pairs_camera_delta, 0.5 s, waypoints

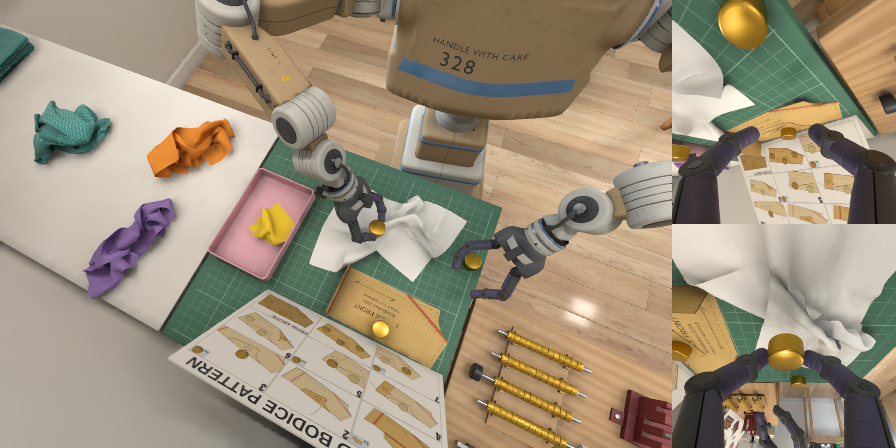R 87 8 693, 49 49 73, 45 -85 27, 28, tips 0 -21 146, 0 24 146. L 263 110 637, -52 54 66, 44 83 -34, 46, tips 0 32 146, 0 -31 146. Base. Camera 1522, -7 -34 -94

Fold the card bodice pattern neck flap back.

R: position x=-100 y=+49 z=-10 rotation rx=+0.5 ry=+2.4 rz=+7.8 grip=-14 thumb thumb_x=+0 thumb_y=+21 thumb_z=-9 index index_x=+0 index_y=-31 index_z=-14 | L: grip=+1 thumb thumb_x=+0 thumb_y=+0 thumb_z=+0 index index_x=+0 index_y=+0 index_z=+0 | base forward=+0 left=+0 turn_left=+0.0
